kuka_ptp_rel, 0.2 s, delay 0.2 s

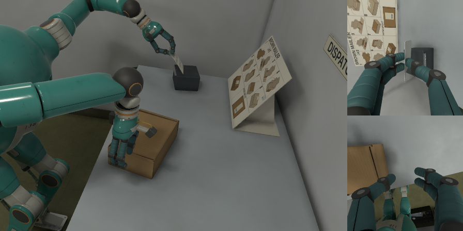R joints 142 70 -98 94 -66 87 -33, 543 -197 941, 0 1 -100, -12 -99 -1, 36, tips 0 -27 145, 12 26 146, -12 26 147. L joints 145 126 -100 130 -106 60 -135, 516 423 993, 76 5 -65, -64 -6 -76, 0, tips 0 8 145, 12 -7 146, -12 -6 146. Torso joints 337. Base. Camera 746 -787 1537, -12 81 -58, 97 23 12

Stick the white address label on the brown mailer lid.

R: GRIP(35.8)
L: PTP_REL {A1 -0.94, A2 -5.88, A3 1.71, A4 1.71, A5 -1.41, A6 0.72, A7 6.75}
